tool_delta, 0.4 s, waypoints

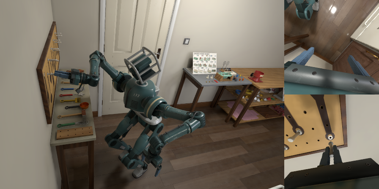R -410 500 873, -92 -26 -31, 32 0 -95, 11. L 186 903 616, 0 100 0, 65 0 -76, 110. Base. Camera 961, 8 54 84, 99 -15 0

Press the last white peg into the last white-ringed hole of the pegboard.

R506500517499500500489 L500500500 B500500500
